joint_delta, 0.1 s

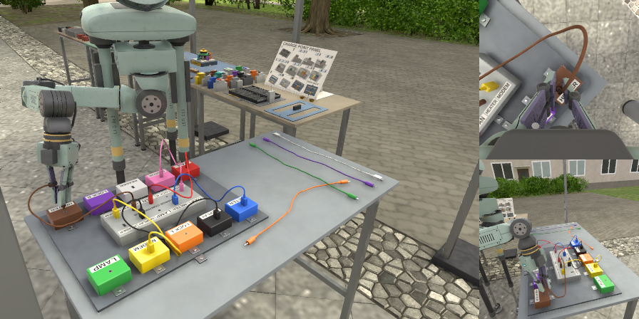R joints 99 95 -76 116 -90 90 -132, 608 -310 93, 24 -13 -96, -50 -87 0, 11. Torso joints 617. Base. Camera 1501 -171 628, -82 34 -46, 37 93 3

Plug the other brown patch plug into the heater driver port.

R500500498504497499503491 B500500500
